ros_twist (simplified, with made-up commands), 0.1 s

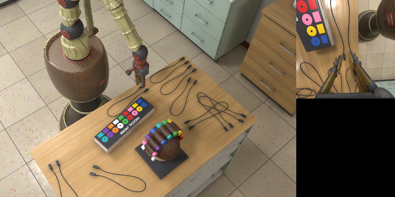R 462 68 944, 1 3 -100, -95 31 0, 24. Base. Camera 1104 -831 2437, -30 46 -83, 82 58 2

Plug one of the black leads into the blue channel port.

twist: {linear: {x: 0.018, y: 0.030, z: -0.120}, angular: {x: 0.01, y: 0.00, z: 0.11}}
gripper: {position: 0.022}
cmd_vel: {linear: {x: 0.000, y: 0.000}, angular: {z: 0.00}}
